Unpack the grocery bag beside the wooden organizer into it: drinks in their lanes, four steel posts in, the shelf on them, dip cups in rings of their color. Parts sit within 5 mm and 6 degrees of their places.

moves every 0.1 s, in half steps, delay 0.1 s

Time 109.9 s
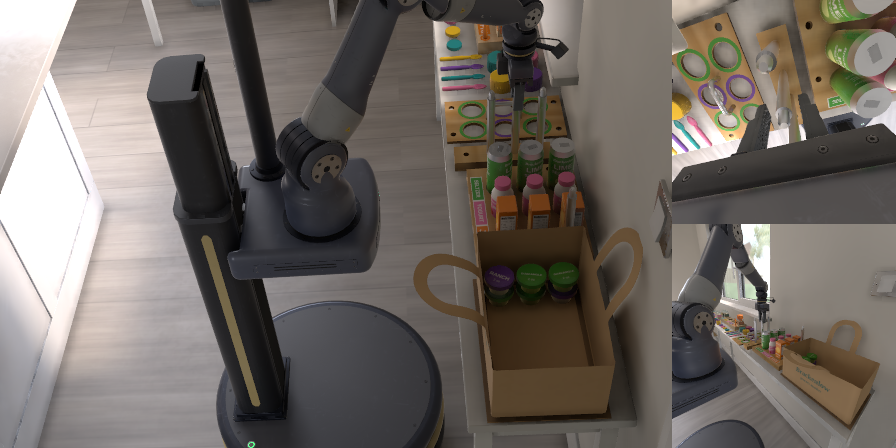C545 R565826650500600500499500400036e504720614

R499516498
hold
R499500498
R499500498500500500476
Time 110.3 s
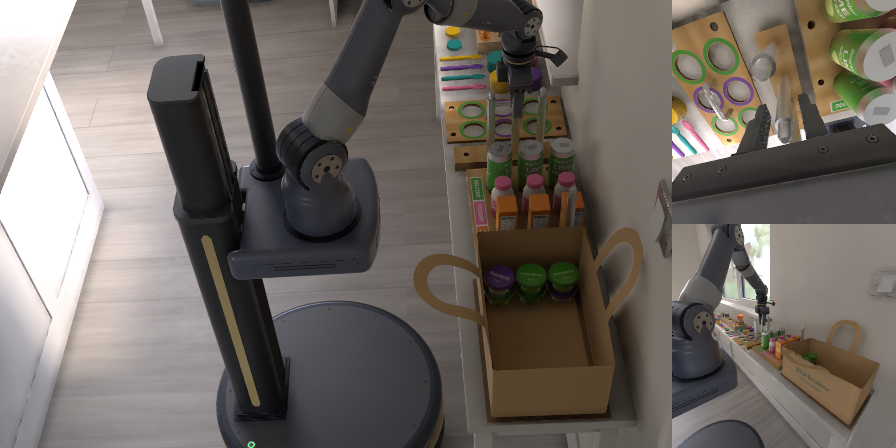C545 R565828650500600500499500400036e505720615

hold
hold
hold
hold
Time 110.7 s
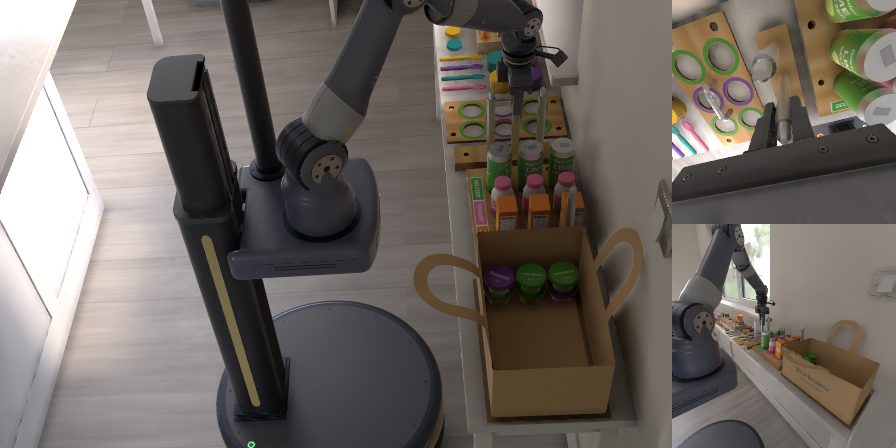C545 R565828650500600500499500400017e505721615

hold
R498498497500500500492
hold
hold
R499498498500500500500
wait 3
R497474499
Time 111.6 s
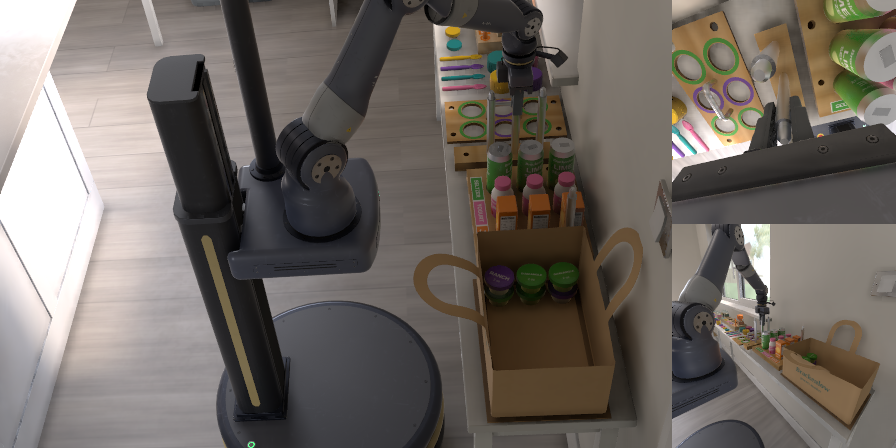C545 R565828650500600500499500400017e505720615

R498446497
R499414494
R497392488
R494386471
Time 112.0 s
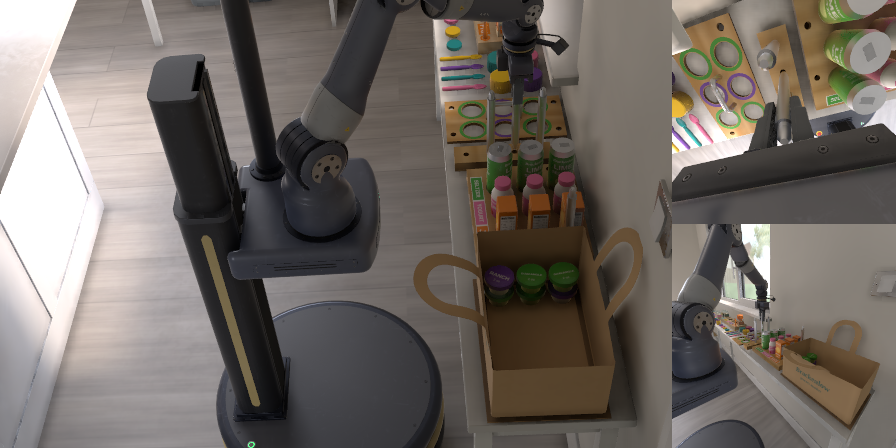C545 R565818650500600500499500400017e501717612

R493392449
R490412420
R488434400
R487458387
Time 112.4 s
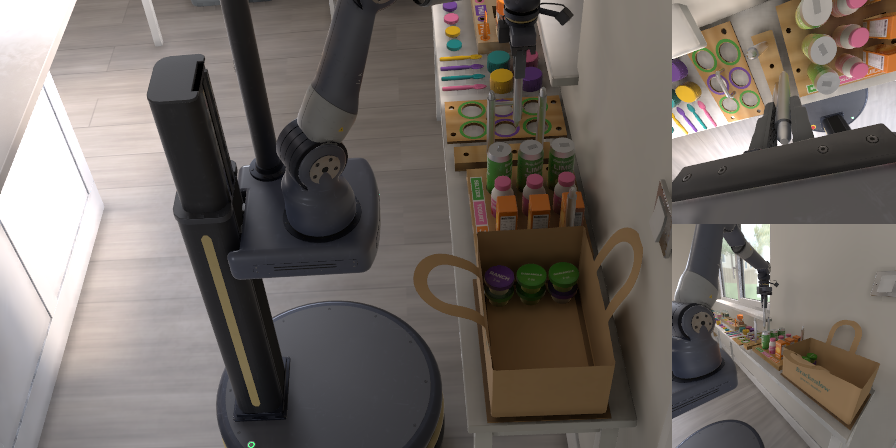C545 R564795639500600500499500400017e491710603

R485474381
R485482376
R483486377
R484494379
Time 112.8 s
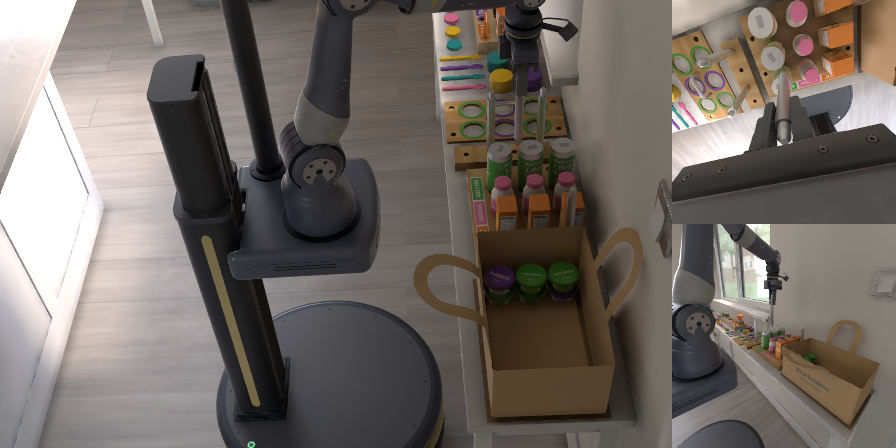C545 R561788610500600501499501400017e480704591

R485504376
R487518380
R487532384
R488558405
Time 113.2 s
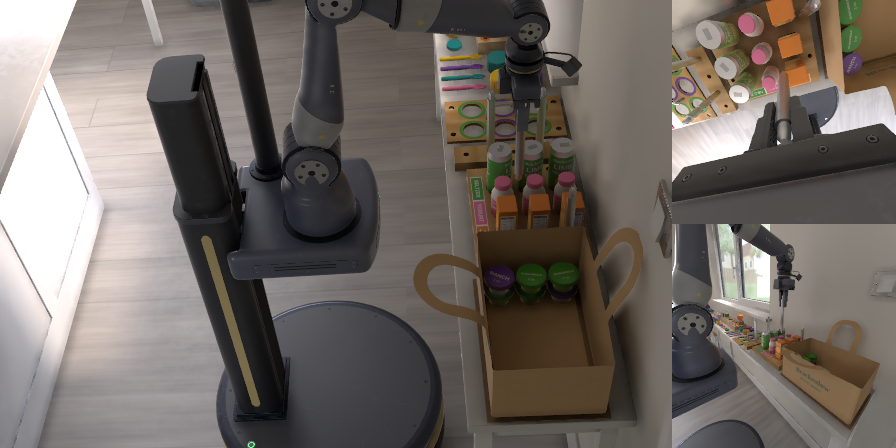C545 R558790584500600500499500400017e477704586

R492582428
R496600463
R499606487500500500500
R499584498
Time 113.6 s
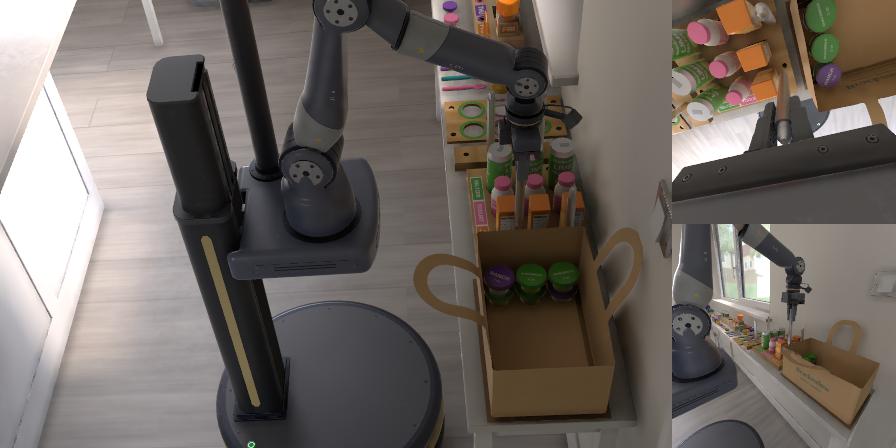C545 R556806571500600500499500400017e483705583

R497554499
R497524499
R500508500
R500500500
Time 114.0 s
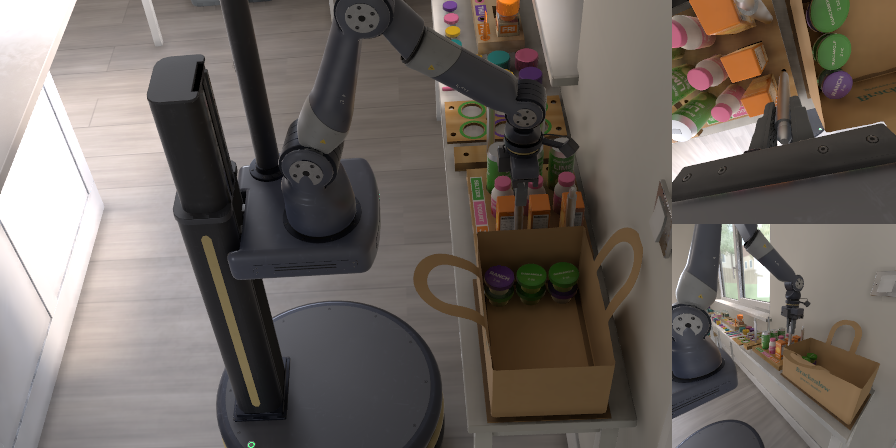C545 R556819571500600500499500400017e490708581

hold
hold
hold
R498498501
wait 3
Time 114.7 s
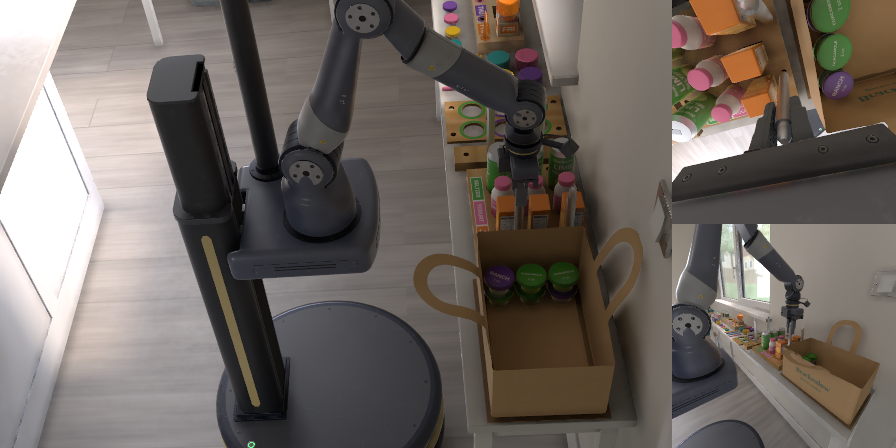C545 R556819571500600500499500400017e490708581

R499504498
R499508498
R499512498
R498518501
R498522501
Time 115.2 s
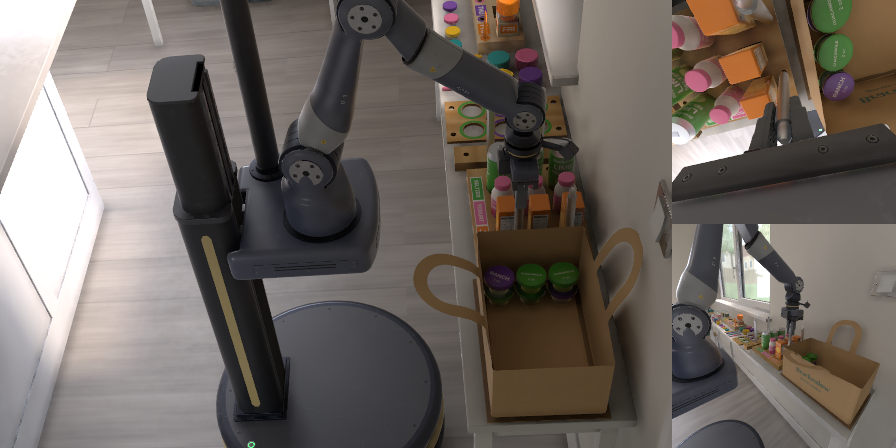C545 R556821571500600500499500400017e491708581

R497524499
R499526498
R499524498
R500514500
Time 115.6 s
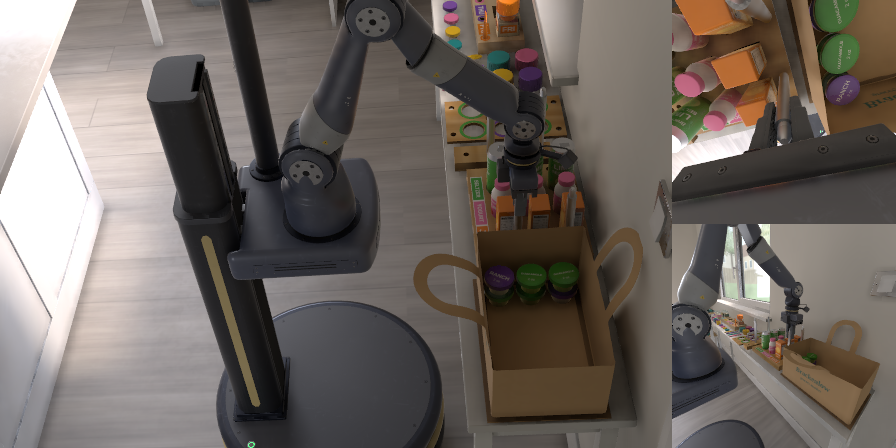C545 R556827571500600500499500400017e496710580

hold
hold
R497504499500500500513
hold
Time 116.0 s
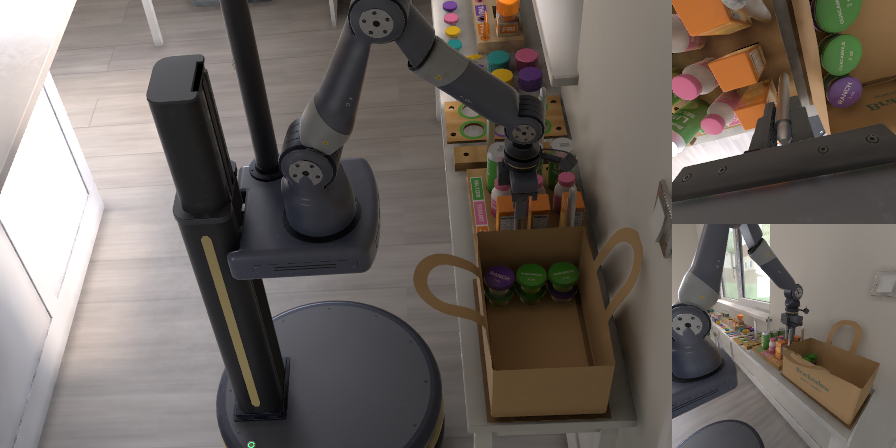C545 R556828571500600500499500400017e496710580

hold
R500498500
R500498500
hold
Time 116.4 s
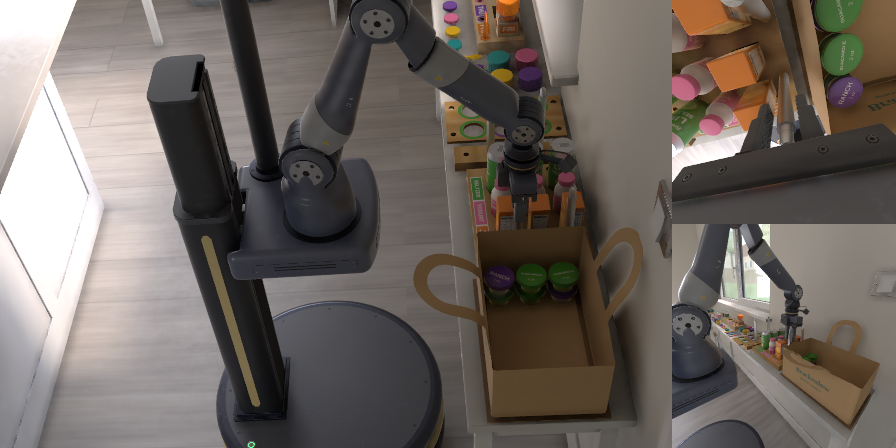C545 R556828571500600500499500400030e496710580

hold
hold
R499474498
R500446500
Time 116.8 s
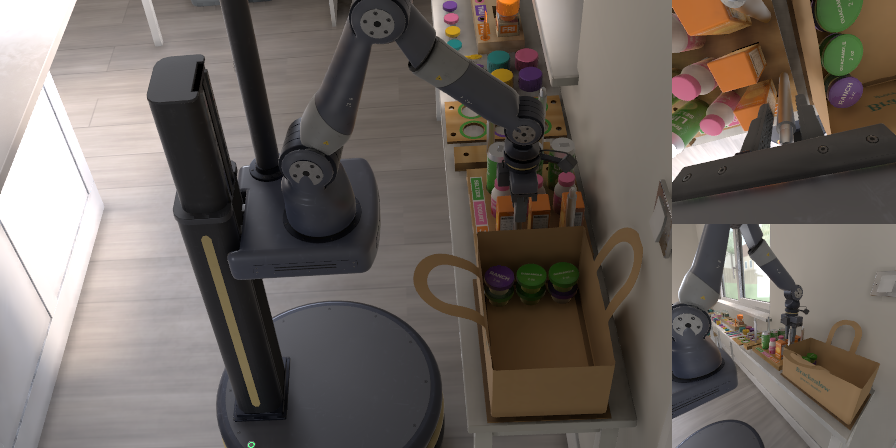C545 R556828571500600500499500400030e495710581

R500418507
R503402517
R512408544
R521432576500500500503
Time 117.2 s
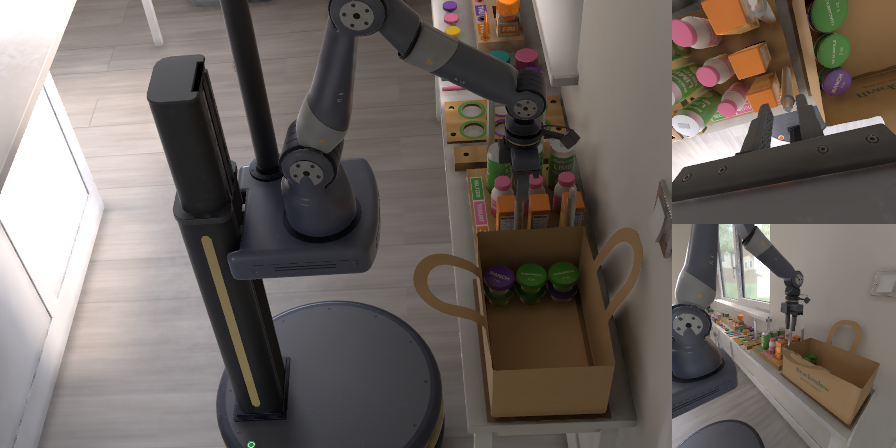C545 R557809574500600500499500400030e485706584

R529456599
R531476612
R534488620
R535494619
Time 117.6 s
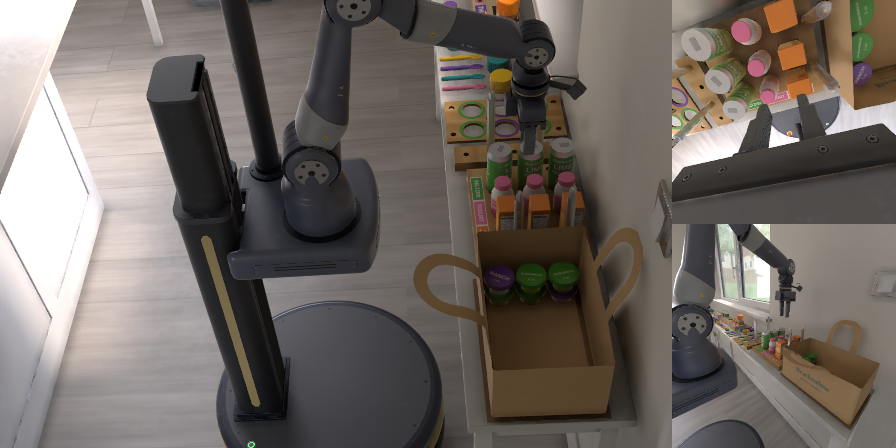C545 R563801596500600500499500400033e487707591

R535496619
R534498620
R534502620502500499503
R535508619
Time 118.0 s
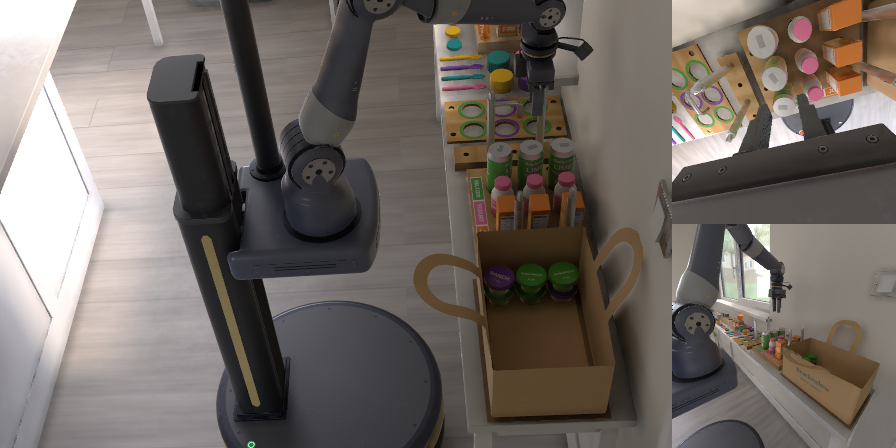C545 R570800619500600500499500400033e494710598

R534516612
R529524604
R519530572
R510532536
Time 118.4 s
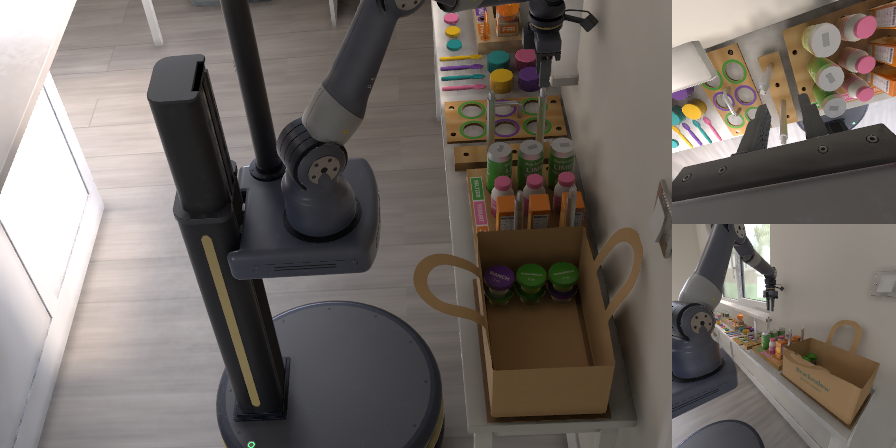C545 R577803645500600500499500400036e504718610

R504520511
R500506500
hold
hold
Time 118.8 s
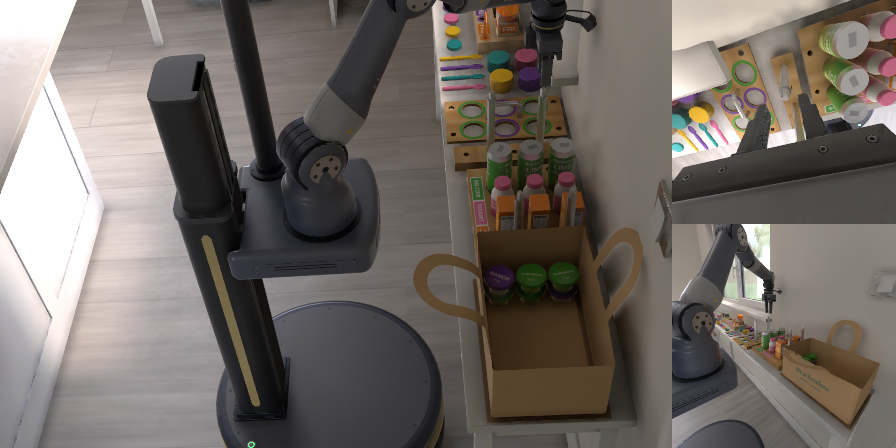C545 R579808650500600500499500400036e507721613

hold
hold
hold
R498498497
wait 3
R498516497
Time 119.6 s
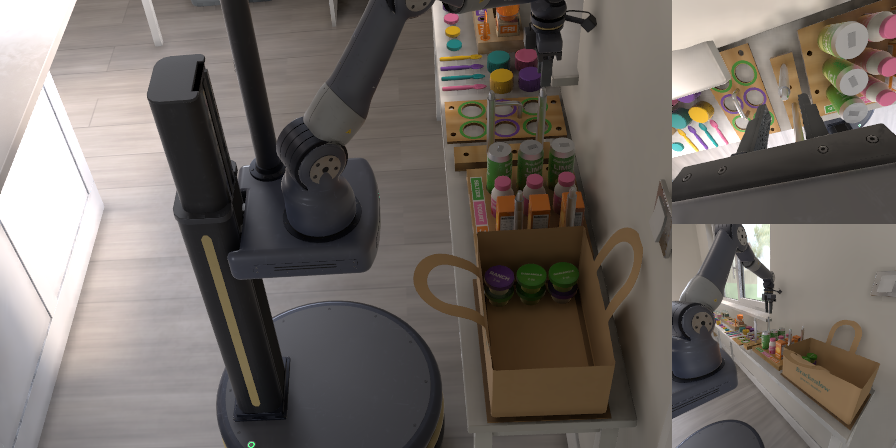C545 R578808650500600500499500400036e507721613

R498534497
R498550497
R499556498
R499558498
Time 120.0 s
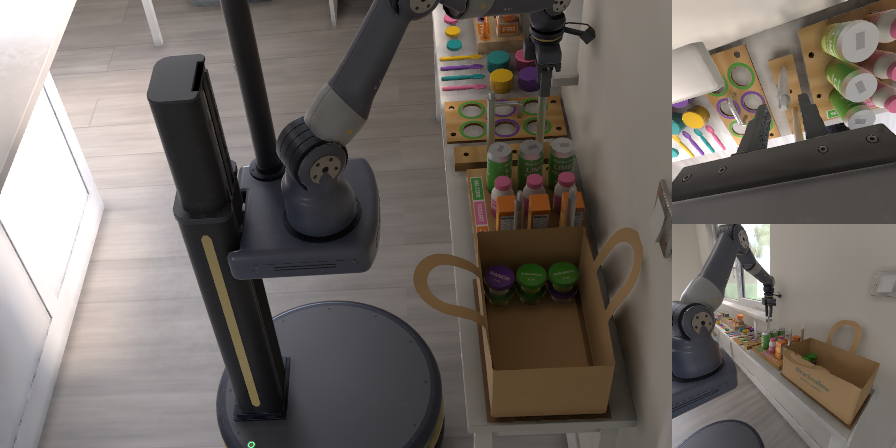C545 R578818650500600500499500400036e510724614

R497556499
R497542499
R499526498
hold
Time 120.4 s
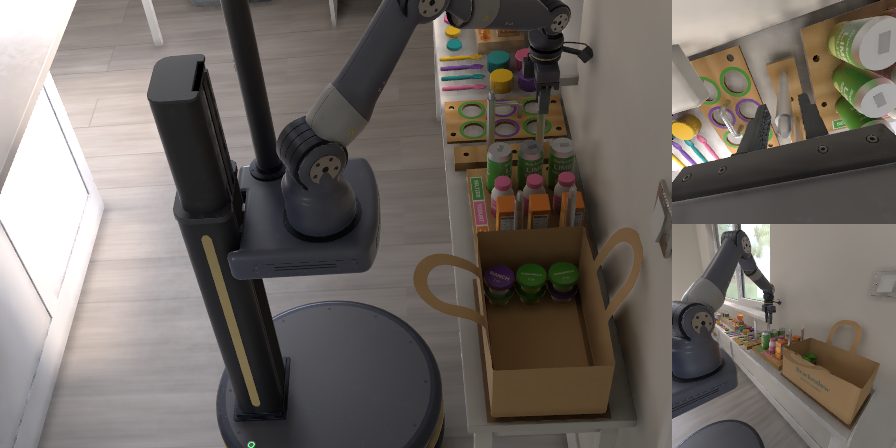C545 R578828650500600500499500400036e513727616

hold
hold
R497498499500500500476
hold
